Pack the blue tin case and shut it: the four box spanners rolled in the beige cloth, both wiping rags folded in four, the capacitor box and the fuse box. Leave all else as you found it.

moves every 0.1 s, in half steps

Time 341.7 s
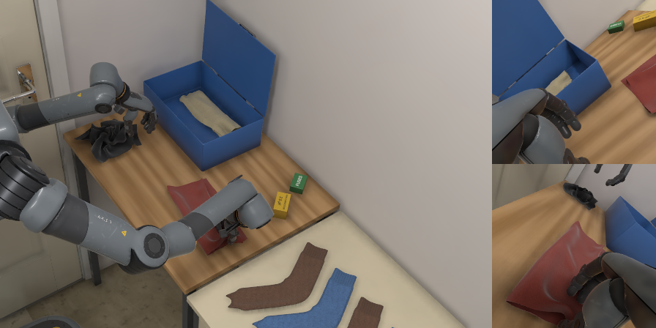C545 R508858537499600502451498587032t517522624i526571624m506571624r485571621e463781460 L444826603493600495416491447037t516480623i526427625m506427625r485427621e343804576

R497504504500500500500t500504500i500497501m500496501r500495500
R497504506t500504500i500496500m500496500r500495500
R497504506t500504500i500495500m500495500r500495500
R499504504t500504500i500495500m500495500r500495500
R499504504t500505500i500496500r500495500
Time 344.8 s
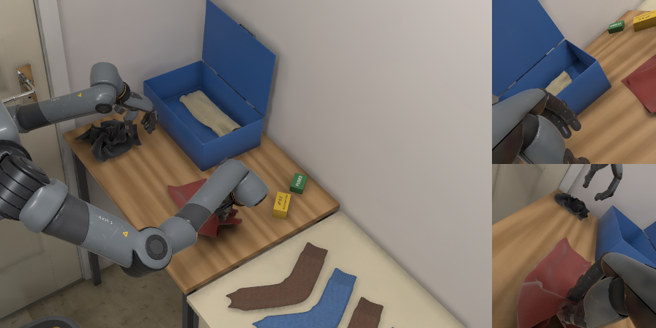C545 R504846544499600502451498587000t517537625i524552625m506552626r487548622e465779457 L444826603493600495416491447037t516480623i526427625m506427625r485427621e343804576

R494486509498500500500
R491480515
R486476520498500498500
R486476522498500498500
R486480524496500497500
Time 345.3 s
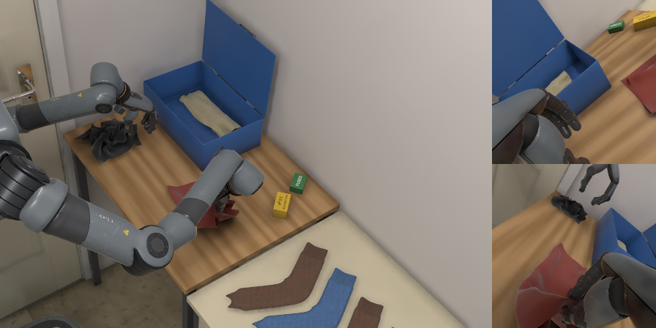C545 R501840548500600500451500587000t517537625i524552625m506552626r487548622e465778458 L444826603493600495416491447037t516480623i526427625m506427625r485427621e343804576

R483486525494500497500
R481490529492500497500
R480490531492500497500
R480492531493500495500
R483498529491502494500
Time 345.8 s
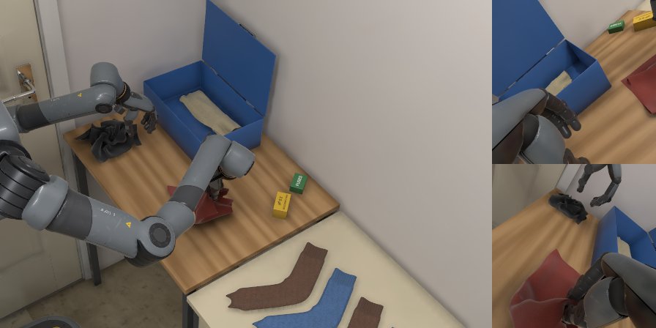C545 R496837556504600494451507587000t517537625i524552625m506552626r487548622e466777463 L444826603493600495416491447037t516480623i526427625m506427625r485427621e343804576

R481502529489502494500
R481506529489502494500
R483508529489502494500
R486506524491502494500
R491504519493500495500
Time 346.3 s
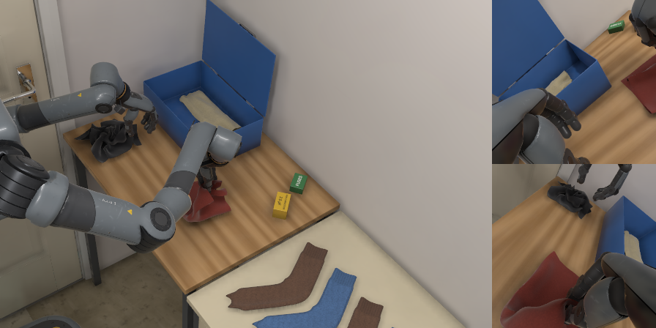C545 R492839563509598483454519587000t516537625i524552625m506552626r487548622e465776472 L444826603493600495416491447037t516480623i526427625m506427625r485427621e343804576

R494502509
hold
R500500500
hold
hold
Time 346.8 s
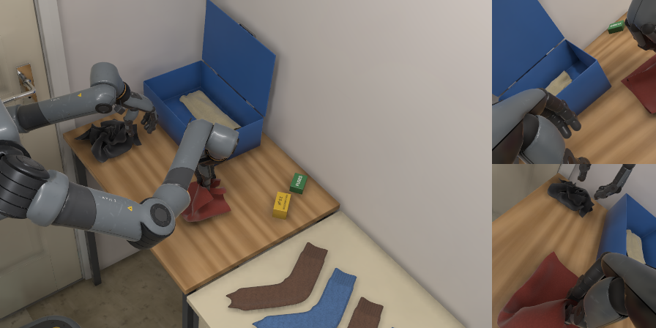C545 R491839564510598482454521586000t516537625i524552625m506552626r487548622e465776474 L444826603493600495416491447037t516480623i526427625m506427625r485427621e343804576

hold
R497502504497498495500
R494506509492496490500
R491508515486494485500
R489512518483492483500
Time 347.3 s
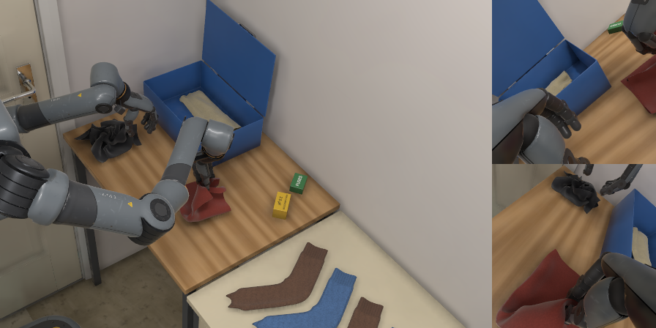C545 R490840566517596476453529583000t516537625i524552625m506552626r487548622e465775477 L444826602493600495416491447037t516480623i526427625m506427625r485427621e343804576

R489514518483492483500
R489516518483492481500
R489518518483494481500
R489520516483496483500
R491518515484496487500
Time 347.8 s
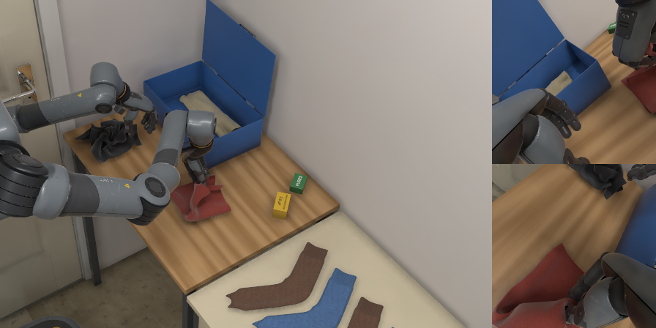C545 R488845570534586462454550574000t516537625i524552625m506552626r487548622e460773490 L444826603493600495416491447037t516480623i526427625m506427625r485427621e343804576

R494512511490496490500
R497506506495498493500
hold
hold
hold
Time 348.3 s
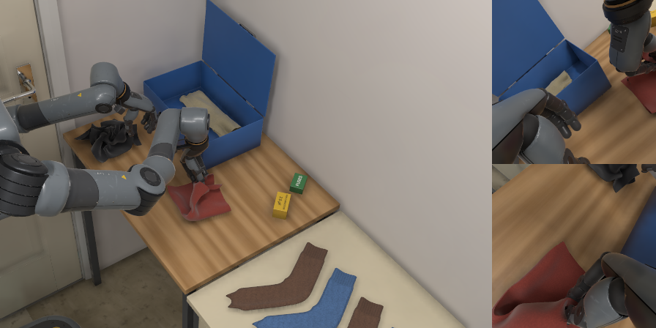C545 R487847572539582459456556570000t516537625i524552625m506552626r487548622e458772494 L444826603493600495416491447037t516480623i526427625m506427625r485427621e343804576

hold
hold
R500500498t504530487i499483493m500492496r500502500
R501498496t502512494i500499498m500504498r499507500
R503496496t500488499i501515500m500520501r498522500
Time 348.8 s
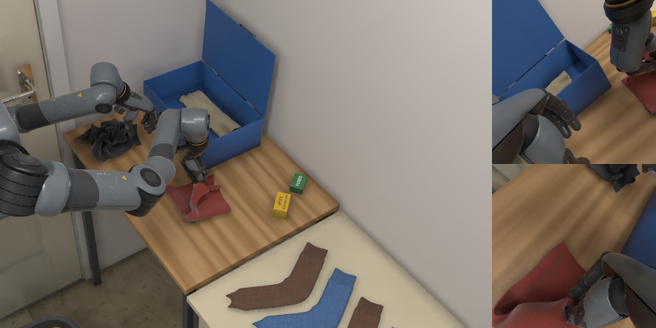C545 R487847572539582459456556570000t516537625i524552626m506553625r487551622e458772494 L444826603493600495416491447037t516480623i526427625m506427625r485427621e343804576

R503496496t500481499i502518499m500522499r498524500
R503496496t500477500i502523499m500519499r498518499
R503496494t500487500i501513500m500508499r499509499
R503496494t500496500m500502500
R503496494
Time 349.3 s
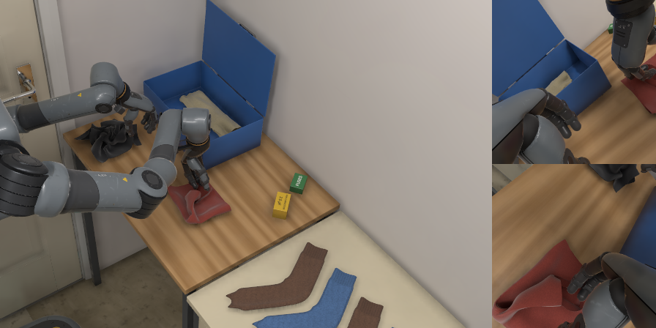C545 R488846571539583459456556570042t517518623i526575625m506576624r485574621e459772492 L444826603493600495416491447037t516480623i526427625m506427625r485427621e343804576

R503496494
R503496494
R503496496
R501496496
R501496496
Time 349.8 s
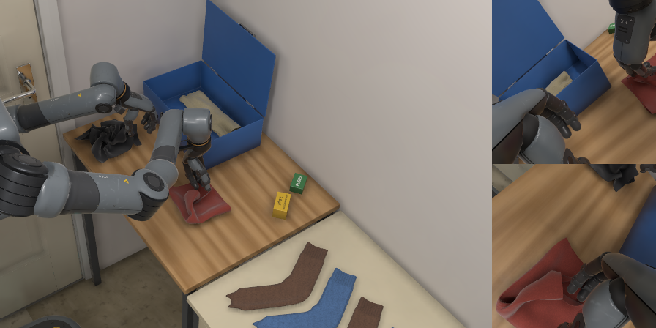C545 R489844569539583459456556570041t517518624i526575625m506575625r485575621e460772491 L444826603493600495416491447037t516480623i526427625m506427625r485427621e343804576

R503498496
hold
hold
hold
R500486500
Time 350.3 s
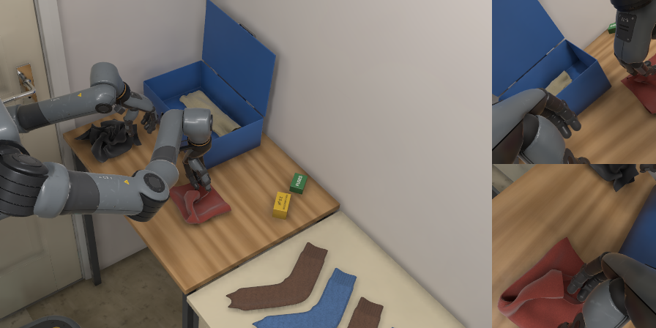C545 R489844569539582459456556570041t517518624i526575625m506575625r485575621e461772490 L444826603493600495416491447037t516480623i526427625m506427625r485427621e343804576

R500472498500500502500e514488490
R506468491507502507500e521490475
R513472482514502513500
R521482473517502517500
R524492470521502518500
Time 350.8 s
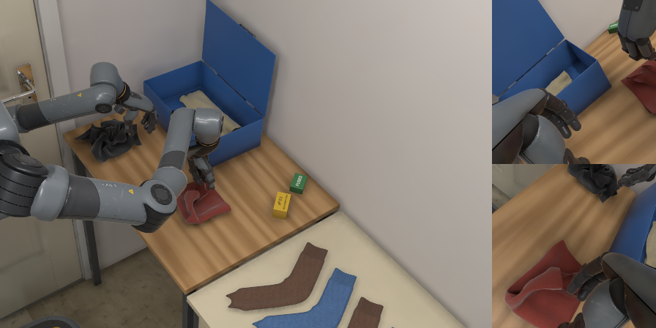C545 R492837565530590468452543576041t517518624i526575625m506575625r485575621e465771482 L444826603493600495416491447037t516480623i526427625m506427625r485427621e343803576

R523496472523504520500
R523498472521504520500
R523496472521504520500
R524496470523502520500
R524496470523502518500
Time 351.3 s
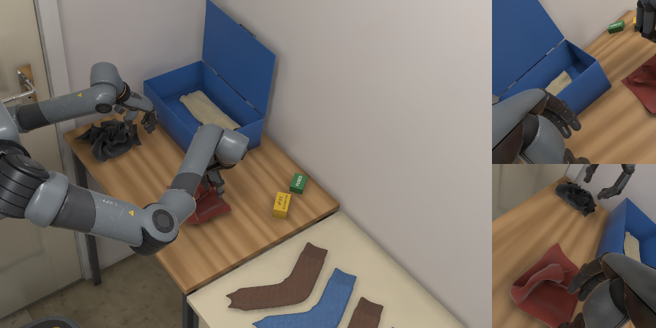C545 R498837557511599488449516584041t517518624i526575625m506575625r485575621e467774468 L444826603493600495416491447037t516480623i526427625m506427625r485427621e343804576

R523496472521504518500
R518498477517504517500
R513500482514502513500
R508498491
R503500496502500502500
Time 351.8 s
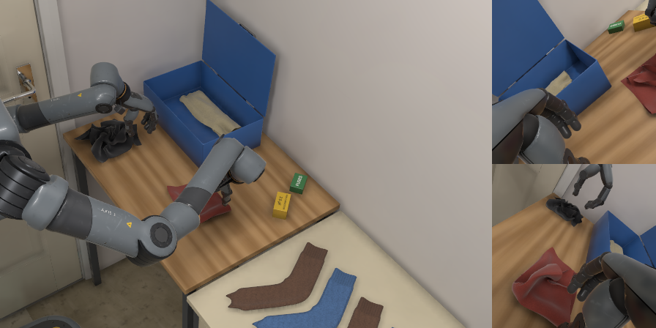C545 R502836553501600500450500586041t517518624i526575625m506575625r485575621e467776462 L444826603493600495416491447037t516480623i526427625m506427625r485427621e343804576

hold
hold
R503498494500502500500 L510500490500506500500t500503500i500497500m500497500r500497500
R508498489500504500500 L522502478502512498500t500507500i501493500m500493500r499493500
R513498482500506500500 L535504466503518496500
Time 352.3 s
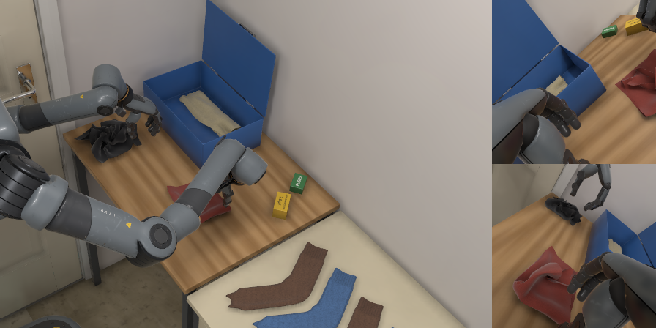C545 R503836552500600500451500587041t517518624i526575625m506575625r485575621e467776461 L448826599493600496413492452045t516484623i526423625m506422625r485423621e344803576

R516498478500506500500 L540504458501522496500
R516498478500506500500 L542504457501522494500
R516496478500508500500 L545504455501522494500
R516496478500508500500 L545504455501524494500
R516498478500506500500 L544504457501524494500
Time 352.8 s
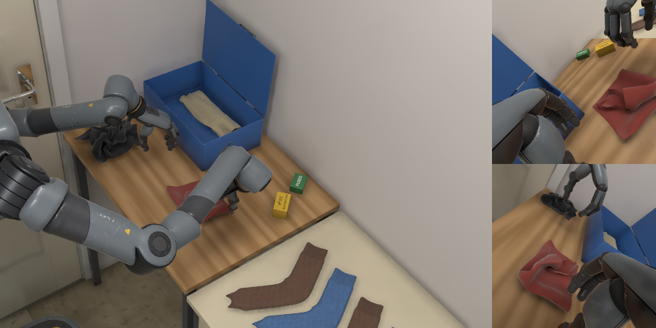C545 R508835546500600500458500591041t517518624i526575625m506575625r485575621e467776456 L460828587497600499404497473050t516487623i527420625m506420625r484420621e350803577

R518498477500506500500 L544506457501524496500
R518496479500508500500 L544508457501522496500
R516496478500508500500 L544510457501520496500
R516498476500508500500 L544512459501518496500
R518498477500508500500 L545516461500516498500
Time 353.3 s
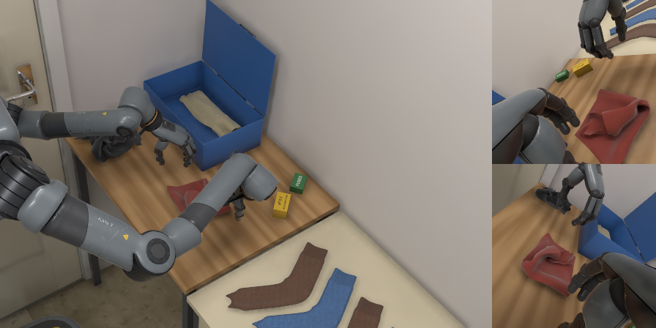C545 R512834539500600500464500593041t517518624i526575625m506575625r485575621e467775452 L472830576500600500400500492050t516487623i527420625m506420625r484420621e359802577

R518496479500506500500 L545518461498514500500
R518496479500506500500 L545520463498514500500
R516498478498508500500 L545520463500512498500
R513498482498506500500 L538516470500510498500
R509498485500504500500 L527510476500508498500e523488510
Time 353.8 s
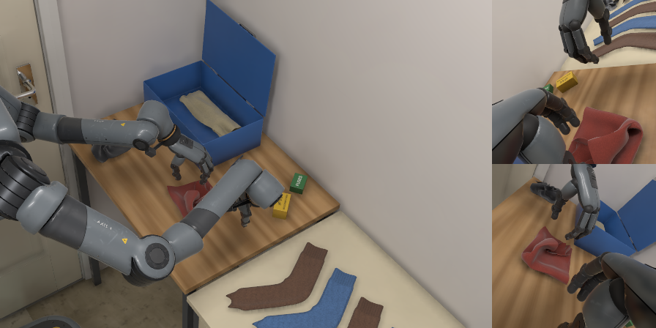C545 R517834534500600500470500595041t517518624i526575625m506575625r485575621e467774449 L484836566500600500400500504050t516487623i527420625m506420625r484420621e370799575

R505498493 L512504488e512490514
L502502498e503498507
Re505494497 L500500500498500500500
hold
hold
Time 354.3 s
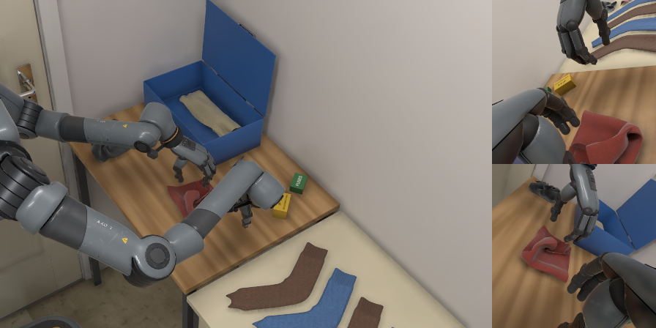C545 R517834533500600500470500595041t517518624i526575625m506575625r485575621e468774448 L485836565500600500400500505050t516487623i527420625m506420625r484420621e372798577

L498510500500504500500
L496522497500506500500
L496532497500508500500
L497540495500510500500
L497544495500508500500
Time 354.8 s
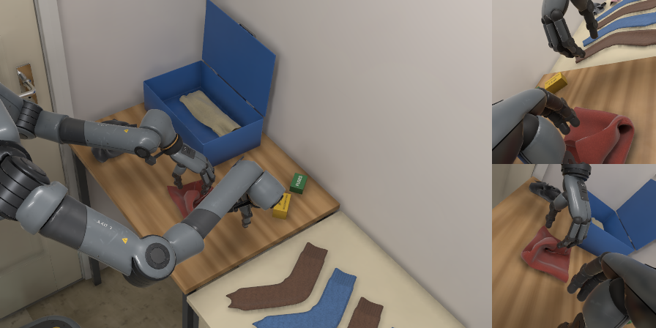C545 R517834534500600500470500595041t517518624i526575625m506575625r485575621e468774448 L484844564500600500401500512050t516487623i527420625m506420625r484420621e371799577

L499542496500506500500
L498534498
L498524500
L500514500
hold
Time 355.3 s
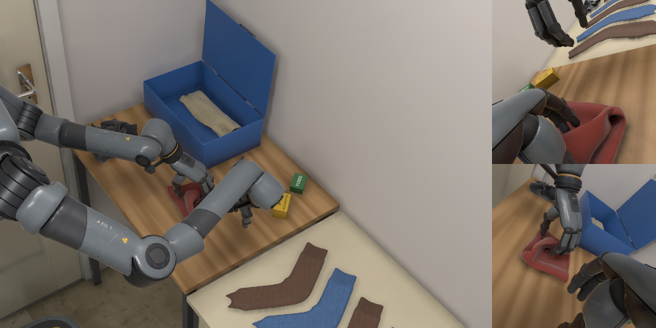C545 R517834534500600500470500595041t517518624i526575625m506575625r485575621e468774448 L484851564500600500401500514050t516487623i527420625m506420625r484420621e371799576

hold
hold
Lt501494500i500505500m500506500r500505500
hold
Lt500494500i500505500m500506500r500505500
Lt500496500i500505500m500506500r500505500
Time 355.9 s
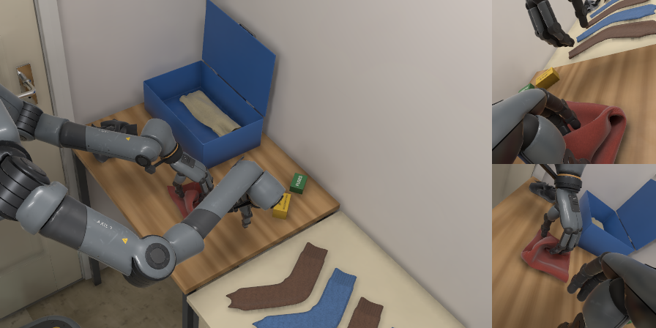C545 R517834533500600500470500595041t517518624i526575625m506575625r485575621e468774448 L484851564500600500401500514039t517481623i526425625m506426625r485425621e371799576

Lt500497500i500505500m500506500r500505500
Lt500497500i500505500m500506500r500505500
Lt500496500i500505500m500506500r500505500
Lt500496500i500505500m500506500r500505500
Lt500496500i500505500m500506500r500505500
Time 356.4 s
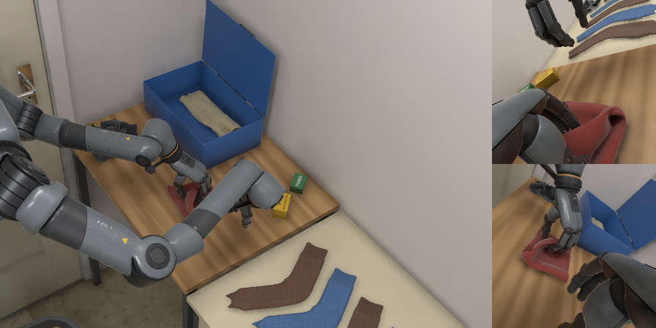C545 R517834533500600500470500595041t517518624i526575625m506575625r485575621e468774448 L484851564500600500401500514025t517476623i525433625m506435625r486433621e371799576

Lt500496500i500505500m500506500r500505500
Lt500496500i500505500m500506500r500505500
Lt500496500i500505500m500506500r500505500
Lt500496500i499505500m500506499r500505500
Lt500495500i499505500m500506499r500505500
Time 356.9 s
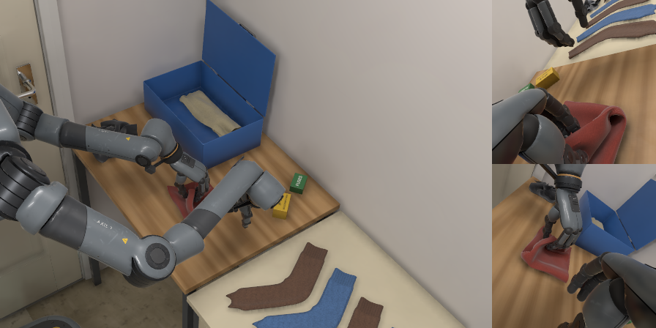C545 R517834533500600500470500595041t517518624i526575625m506575625r485575621e468774448 L484851564500600500401500514012t517471624i525440625m506444625r486440621e371799576

Lt500495500i499506500m500506500r500505500
Lt500495500i499506500m500505500r500505500
Lt500495500i499506500m500505500r500505500
Lt500495500i499506500m500504500r500506500
Lt500494500i499507499r501506500
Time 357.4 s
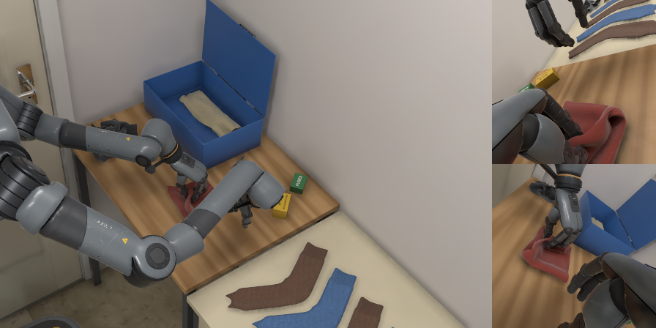C545 R517834533500600500470500595041t517518624i526575625m506575625r485575621e468774448 L484851564500600500401500514002t517467625i524446626m506450626r487448621e371799576

Lt501492498m500503499r500505500
Lt502481494i499512496m500507497
Lt503471488i499517493m500510495
Lt504468486i498519491m500510494
hold
hold
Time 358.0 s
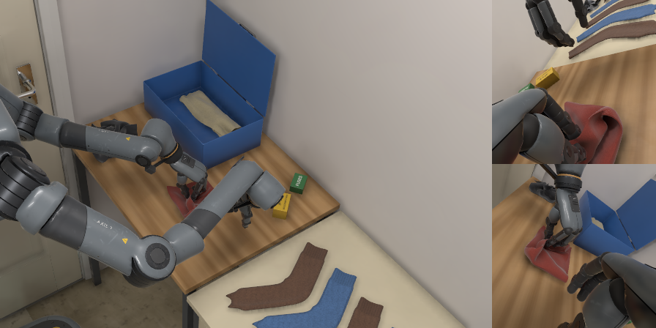C545 R517834533500600500470500595041t517518624i526575625m506575625r485575621e468774448 L484851564500600500401500514000t516464624i524449625m506451625r487452621e371799576

hold
L493498503501494496500
L489494506499488494500
L482492509499482492500
L479492513500476488500
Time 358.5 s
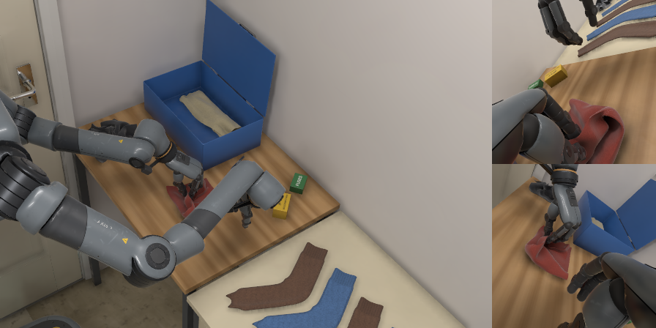C545 R517834533500600500470500595041t517518624i526575625m506575625r485575621e468774448 L481850566505600500400505503000t516464624i524449625m506451625r487452621e366801574

L478494512502474488500
L478496512502474488500e460514483
L479500513502474488500e461510489
L478504512504472489500e465510482
L478504510504472489500e467510478
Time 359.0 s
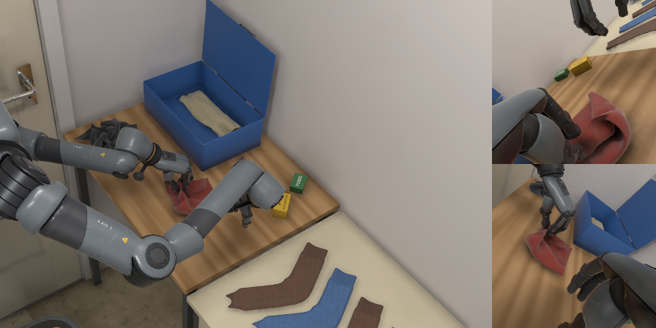C545 R517834534500600500470500595041t517518624i526575625m506575625r485575621e468774448 L476849569515599504403516480000t516464624i524449625m506451625r487452621e356805569

L478506510504472489500e471508483
L482504509504478491500e478506488
L489504506501484492500e483504493
R500500500 L493502503e492502497
L498502502500496498500e496500497
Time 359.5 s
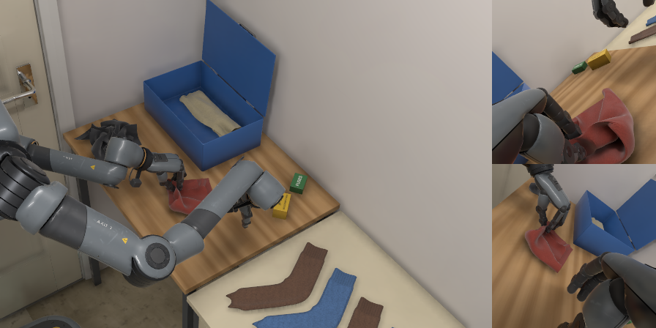C545 R517834533500600500470500595041t517518624i526575625m506575625r485575621e468774448 L473850571522597509410524464000t516464624i524449625m506451625r487452621e350807566

hold
L500500498502500500500
hold
hold
L498500502
L497500504t504476490i499513495m500505497r500496500
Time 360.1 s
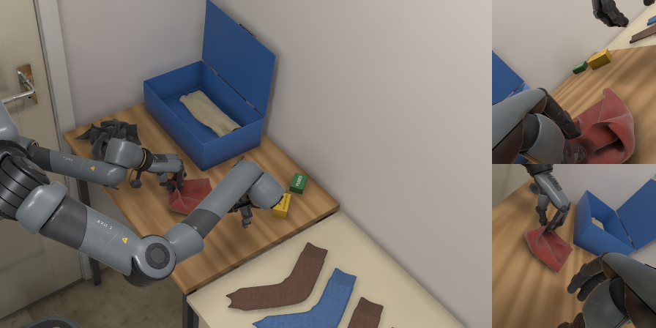C545 R517834533500600500470500595041t517518624i526575625m506575625r485575621e468774448 L473850571522597509410524463000t516464624i524449625m506451625r487452621e350807566

L495502503t502495496i500496499m500490499r499490500
L493502503t501513500i502483501m500478500r498478502
L491502503t500519500i502479500m500476500r498476501
L493500503t500521501i502481499m500482500r499484500
L493500503498500502500t500510500i501489499r499493498
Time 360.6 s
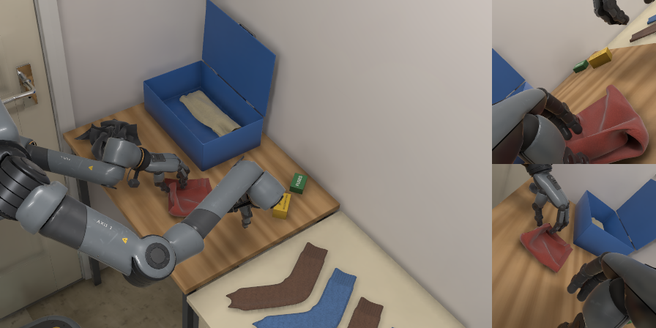C545 R517834533500600500470500595041t517518624i526575625m506575625r485575621e468774448 L471850572522597509410524463034t517479624i526430625m506428625r485428622e348807566

L494498501r500497499
L494496501500500502500i500498500
L494496501499500504500
L494496501
L494496501500500502500
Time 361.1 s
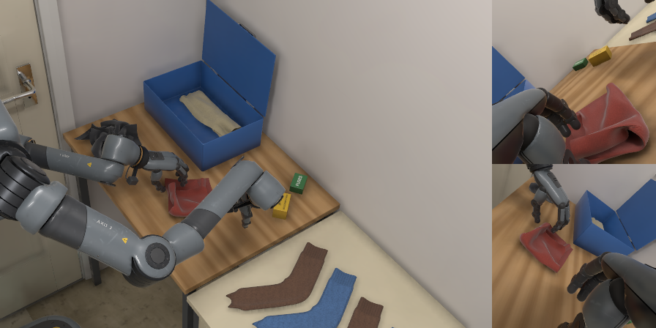C545 R517834533500600500470500595041t517518624i526575625m506575625r485575621e468774448 L469849572520598508410522463041t517482623i526425625m506425624r485425621e347807567

L494498501
L496498501
hold
hold
hold
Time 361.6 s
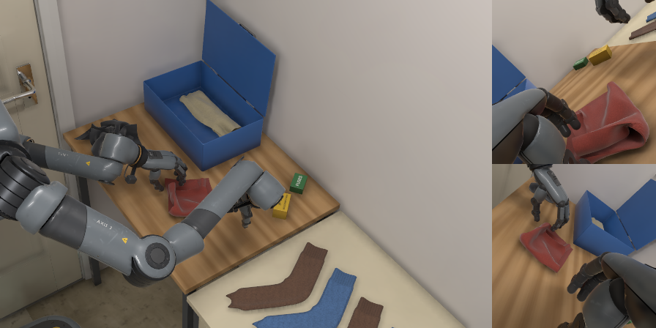C545 R517834533500600500470500595041t517518624i526575625m506575625r485575621e468774448 L468849572520598508410521463041t517482623i526425625m506425624r485425621e347806567

L496488501497502506500
L493474505496504511500
L488460510495508515500
L483454515493512517500
L480452521493516517500
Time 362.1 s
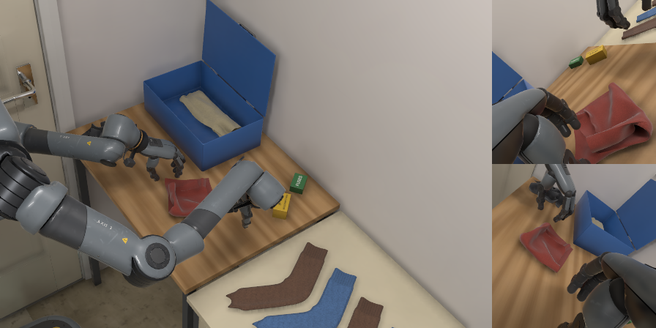C545 R517834533500600500470500595041t517518624i526575625m506575625r485575621e468774448 L465842574510599503406510468041t517482623i526425625m506425624r485425621e348805573

L478458522495518515500
L480464519496516511500
L485472516497512508500
L492486509499506504500
hold
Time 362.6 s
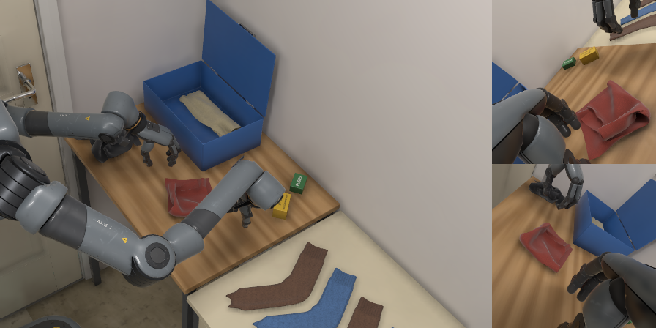C545 R517834533500600500470500595041t517518624i526575625m506575625r485575621e468774448 L461834579500600500402500479041t517482623i526425625m506425624r485425621e348801581

L500500500
hold
R498500500t500505500i500496500m500497500r500497500 Lt500497500i500502500m500502500r500503500
R491502505t500510500i499491500m500492500r501492500 L502504502500498498500t500495500i500505500m500505500r500505500
R484504509t500513500i499487500m500488500r501488500 L504508503501496496500r500505500
R475504516t500512500i499486500m500488500r501488500 L505514505503494492500t500496500i500505500m500505500r500506500
R470506519500502500500t500509500i499493500r501493500 L507518505504494491500t500496500i500505500m500505500r500506500
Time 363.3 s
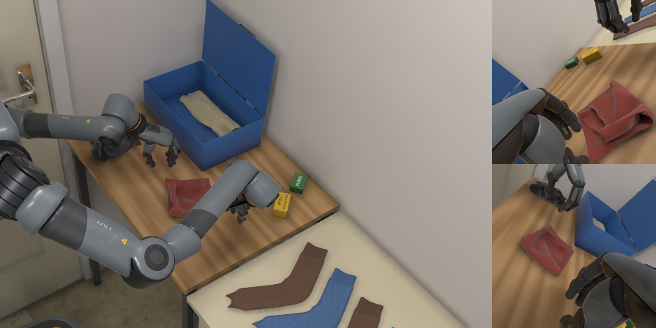C545 R514834535500600500470500596017t517530624i525563625m506564625r486564621e467775447 L462835580503600501403503477031t517477623i526430625m506430624r485430621e347802580

R468506521t500504500i500495500m500495500r500495500 L507518507504494489500m500505500r501506500
R466508520t500501499i500497499m500499499r500497500 L507518507504492489500t500497500i500505500m500505500r501506500
R468508521t501506498i500494498m500497499r500497500 L507520507504492489500t500497500i500505500m500505500r501506500
R468506521t500501500i500499500m500498500 L509518506504494489500t500496500i500505500m500505500r501506500
R468506521500502500500i500501500 L507520505504494489500t500496500i500505500m500505500r500505500
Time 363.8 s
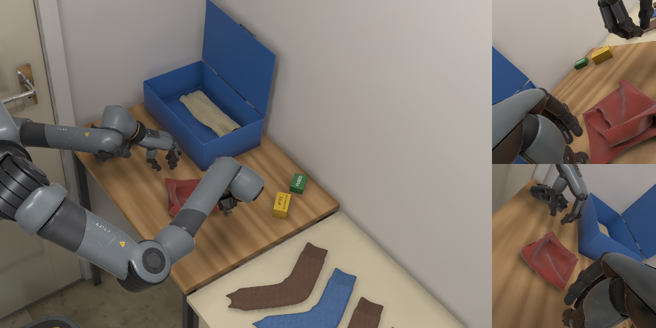C545 R505836541500600500471500596004t517537623i524556624m506558624r486559621e465777447 L464840582513599505405514471019t517473623i525437625m506437624r486440621e345804576

R466508520 L507518507504492489500t500496500i500505500m500505500
R466508520 L507518507504492489500t500496500i500504500m500504500
R468506521 L507520507504494489500t500496500i500503500
R468506521 L507520507504494489500t500496500
R468508521500502500500 L507518507504492491500t500496500
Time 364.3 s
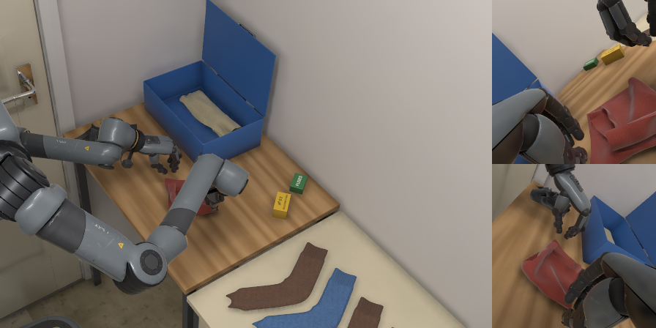C545 R496838547500600500472500596007t517535624i524558624m506558625r486558621e463780448 L467845584523597510410525466008t517467623i524443625m506443624r487443621e343806570

R468508521 L507518505504492491500t500497499i500503499m500501499
R468506521 L507518505504494489500t500499500i500501500m500501500
R468508519 L505520505504496491500t500498500i500501500
R468508521 L503522505501496494500t500494499i500503499m500501500
R468508521500502500500 L502522500501498496500t500499500i500499500m500499500e501502492
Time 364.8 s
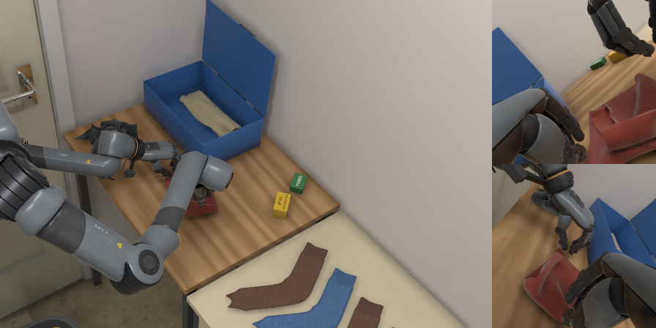C545 R487840553500600500473500596007t517535624i524558624m506558625r486558621e461783450 L469851585530594514414533462002t517463623i524445624m506444624r487443621e344807563

R468512519 L500522500m500499500
R471518517 L500522500
R473520516 L500520500
R479520513 L500518500e502500500
R486516510 L500512500e503498509
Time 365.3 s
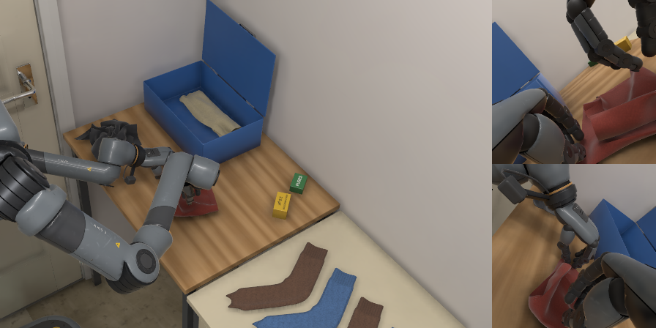C545 R480845557500600500474500596007t517535624i524558624m506558625r486558621e458786452 L469856585531594514414534462003t517462623i524443624m506443624r487443621e344808563

R491508505 L500508500e501498508
Lt499502501
R502502500 Lt499503501
L500506502
Lt500505501
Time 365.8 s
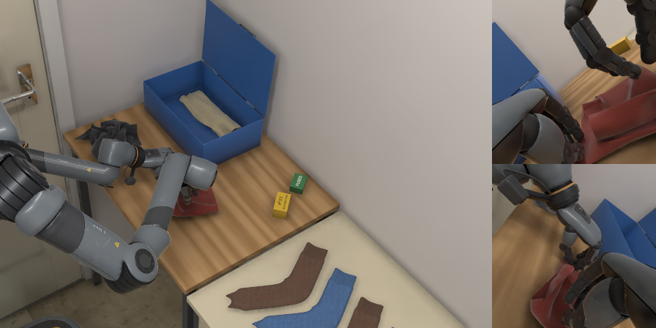C545 R479846558500600500474500596007t517535624i524558624m506558625r486558621e458787453 L469856585532594514414534462001t517461623i524443624m506443624r487443621e344807564

R500504500 Lt500505502
R500508498
R502512498 Lt499506502
R502516498
R502516498
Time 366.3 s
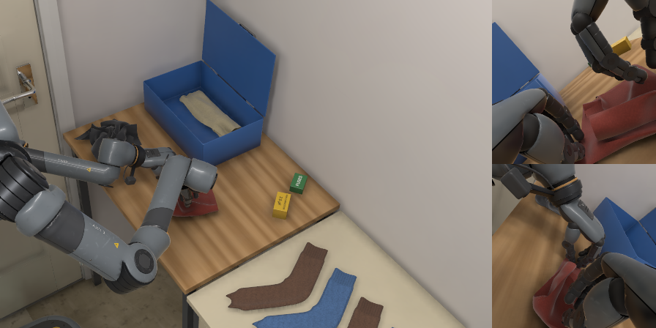C545 R479848557500600500474500597007t517535624i524558624m506558625r486558621e457787453 L469856585532594514414535462002t517461623i524443624m506443624r487443621e344807564

R503516496 Lt499507501
R500516498
R500516498 Lt499507502
R502514502 Lt499507502
R499512508 Lt499508502
